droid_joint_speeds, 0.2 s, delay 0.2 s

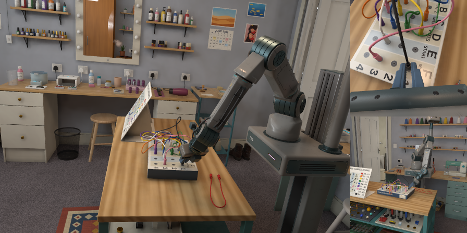R joints -40 51 -19 112 -46 36 140, 515 55 878, 19 -62 -76, -95 -30 1, 10. Torso joints 589. Base. Camera 774 1093 1393, -18 -94 -29, -98 16 9

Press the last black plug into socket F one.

[0.01, 0.07, 0.00, -0.03, 0.00, -0.03, 0.02, 1.00, -0.001, 0.000, 0.000, 0.00]
